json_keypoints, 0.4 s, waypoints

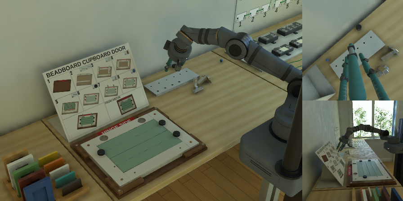R 762 -29 873, 53 -20 -83, -3 -98 21, 46. Base. Camera -551 1122 1906, 64 -50 -58, -62 -79 0
{"arm": {"points": [698.4, -5.1, 972.1, 762.7, 3.7, 865.9, 760.9, -61.0, 880.1]}, "base": [0.0, 0.0, 0.000]}

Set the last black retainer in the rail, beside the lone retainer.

{"arm": {"points": [766.8, -82.0, 924.8, 844.4, -92.2, 828.0, 837.0, -153.8, 851.2]}, "base": [0.0, 0.1, 0.000]}
